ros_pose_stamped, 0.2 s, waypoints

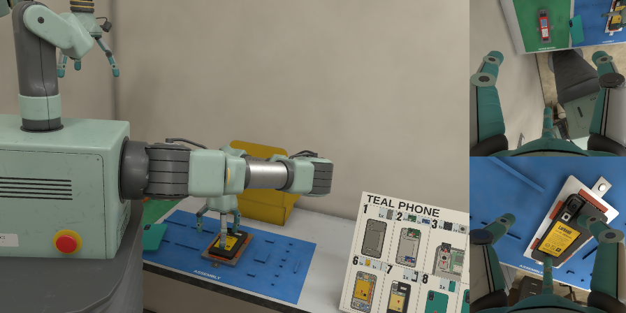R 394 -347 39, 0 2 -100, -41 -91 -1, 107, tips 0 -65 148, 52 30 148, -52 30 148. L 466 46 494, 0 0 -100, 0 -100 0, 142, tips 0 82 147, 71 -41 147, -71 -41 147. Base. Camera -669 -278 666, 94 -9 -33, -7 -100 7
right_pose: {position: {x: 0.3940, y: -0.3471, z: 0.0391}, orientation: {x: -0.978, y: 0.207, z: 0.001, w: 0.007}}
right_gripper: {position: 0.1072}
right_thumb: {thumb_x: 0.0000, thumb_y: -0.0646, thumb_z: 0.1476}
right_index: {index_x: 0.0524, index_y: 0.0299, index_z: 0.1479}
right_middle: {middle_x: -0.0518, middle_y: 0.0302, middle_z: 0.1477}
left_pose: {position: {x: 0.4657, y: 0.0461, z: 0.4945}, orientation: {x: -1.000, y: 0.000, z: 0.001, w: 0.001}}
left_gripper: {position: 0.1421}
left_thumb: {thumb_x: 0.0000, thumb_y: 0.0820, thumb_z: 0.1466}
left_index: {index_x: 0.0711, index_y: -0.0410, index_z: 0.1465}
left_middle: {middle_x: -0.0711, middle_y: -0.0410, middle_z: 0.1465}
base: {forward: 0.0000, left: 0.0000, turn_left: 0.000}

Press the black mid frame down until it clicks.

right_pose: {position: {x: 0.3931, y: -0.3484, z: 0.0355}, orientation: {x: -0.978, y: 0.207, z: 0.003, w: 0.002}}
right_gripper: {position: 0.1155}
right_thumb: {thumb_x: 0.0000, thumb_y: -0.0660, thumb_z: 0.1471}
right_index: {index_x: 0.0571, index_y: 0.0329, index_z: 0.1470}
right_middle: {middle_x: -0.0567, middle_y: 0.0332, middle_z: 0.1465}
left_pose: {position: {x: 0.4658, y: 0.0463, z: 0.4945}, orientation: {x: -1.000, y: 0.000, z: 0.001, w: 0.001}}
base: {forward: 0.0000, left: 0.0001, turn_left: 0.000}
